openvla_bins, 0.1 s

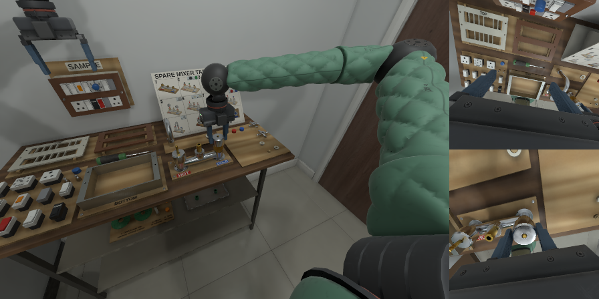R -25 -43 611, 0 78 62, 91 -25 32, 47. L -471 -249 499, 0 78 62, 92 -24 31, 110. Base. Head -23 38. Camera 1293, 0 -78 -62

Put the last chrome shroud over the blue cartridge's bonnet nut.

128 133 132 128 128 128 97 128 128 128 128 128 128 255 128 128 128 128 128
